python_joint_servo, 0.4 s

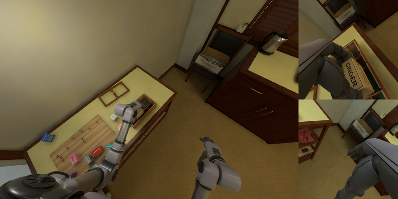R joints -18 0 137 0 -82 0, 350 -271 1103, 0 0 -100, 100 0 0, 96, tips 15 -12 123, 26 105 124, 5 106 125, -16 106 122, -40 102 103. L joints 1 -5 104 9 -71 -23, 477 207 1011, 0 0 -100, -93 36 0, 75, tips 15 0 125, 24 -90 125, 5 -90 125, -12 -42 56, -28 -39 51. Torso joints 688. Base. Camera 221 22 1783, 44 16 -88, 34 -94 0
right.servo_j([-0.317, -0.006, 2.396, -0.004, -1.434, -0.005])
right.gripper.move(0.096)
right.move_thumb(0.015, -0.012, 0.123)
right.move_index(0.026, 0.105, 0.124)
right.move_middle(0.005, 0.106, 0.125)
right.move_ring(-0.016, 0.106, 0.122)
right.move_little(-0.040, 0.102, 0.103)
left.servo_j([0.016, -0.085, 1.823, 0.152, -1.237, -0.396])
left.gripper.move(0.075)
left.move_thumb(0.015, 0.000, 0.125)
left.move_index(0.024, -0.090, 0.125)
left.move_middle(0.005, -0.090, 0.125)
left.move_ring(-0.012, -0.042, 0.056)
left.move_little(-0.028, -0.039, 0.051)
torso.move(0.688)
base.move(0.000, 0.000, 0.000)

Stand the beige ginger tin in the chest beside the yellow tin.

right.servo_j([-0.317, -0.004, 2.396, -0.001, -1.434, -0.003])
left.servo_j([0.032, -0.112, 1.776, 0.156, -1.213, -0.438])
left.gripper.move(0.060)
left.move_thumb(0.016, -0.017, 0.125)
left.move_index(0.023, -0.081, 0.125)
left.move_middle(0.005, -0.082, 0.125)
left.move_ring(-0.012, -0.043, 0.056)
left.move_little(-0.028, -0.040, 0.051)
